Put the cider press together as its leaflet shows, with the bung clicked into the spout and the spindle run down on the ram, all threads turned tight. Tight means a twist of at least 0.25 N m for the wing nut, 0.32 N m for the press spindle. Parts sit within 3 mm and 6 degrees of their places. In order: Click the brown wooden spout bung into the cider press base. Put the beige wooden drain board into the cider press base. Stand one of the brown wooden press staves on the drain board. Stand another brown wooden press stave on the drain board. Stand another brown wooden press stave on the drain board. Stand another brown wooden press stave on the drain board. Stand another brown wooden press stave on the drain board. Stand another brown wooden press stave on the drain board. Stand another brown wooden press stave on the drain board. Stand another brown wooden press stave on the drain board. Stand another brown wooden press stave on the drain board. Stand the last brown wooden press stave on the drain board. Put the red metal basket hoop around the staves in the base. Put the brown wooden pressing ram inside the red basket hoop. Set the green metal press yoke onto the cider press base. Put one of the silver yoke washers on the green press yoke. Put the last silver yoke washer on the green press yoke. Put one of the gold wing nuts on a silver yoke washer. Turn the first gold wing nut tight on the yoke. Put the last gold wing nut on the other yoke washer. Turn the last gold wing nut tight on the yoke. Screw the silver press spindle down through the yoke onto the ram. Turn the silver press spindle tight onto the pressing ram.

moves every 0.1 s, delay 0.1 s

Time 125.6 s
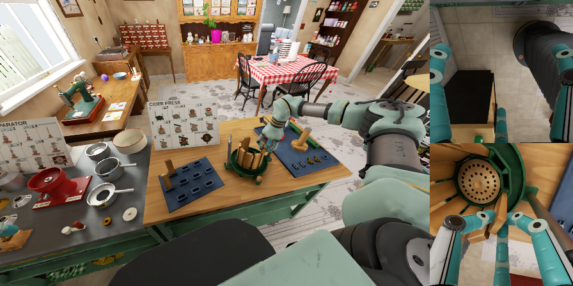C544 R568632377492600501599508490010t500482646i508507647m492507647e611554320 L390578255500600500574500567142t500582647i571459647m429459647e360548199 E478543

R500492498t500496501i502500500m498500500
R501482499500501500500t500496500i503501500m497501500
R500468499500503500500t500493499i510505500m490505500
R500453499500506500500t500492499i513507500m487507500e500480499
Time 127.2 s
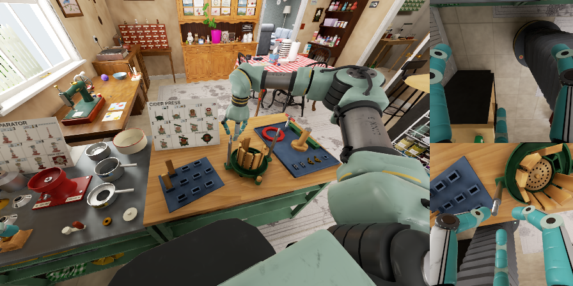C544 R521603370496600500585503447036t500474646i522513647m478513647e587539333 L390578255500600500574500567142t500582647i571459647m429459647e360548199 E478543

R422513486499516500500
R419523485499515501500i487488497
R417530486499514501500i474480495
R417533486499514501500i468476493
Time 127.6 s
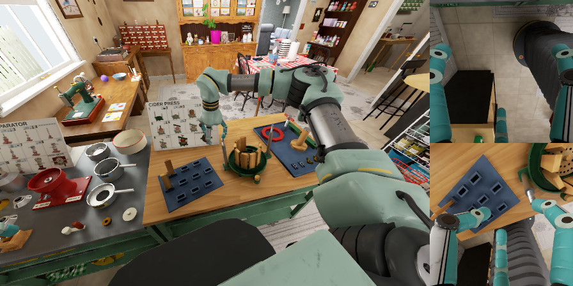C543 R495607367499600501574501432055t500474646i546530649m478513647e563539340 L389578256499600500574501567142t500582647i571459647m429459647e359548199 E478543

R417534485499514502500i459470492
R413536483498513504500i435456492
R410537482498513505500i417448492
R414542483498512507500i410448491
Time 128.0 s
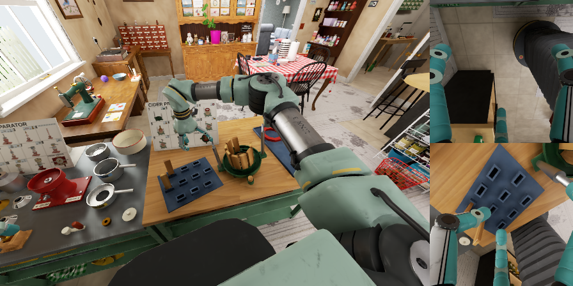C543 R471613364506600502560498420083t500474646i586545637m478513647e536544341 L389578256499600500574501567142t500582647i571459647m429459647e358548200 E478543

R424545485498511508500i405447491
R440544488498508510500i405449496
R460540492498506511500i403456494
R478532497i408461490
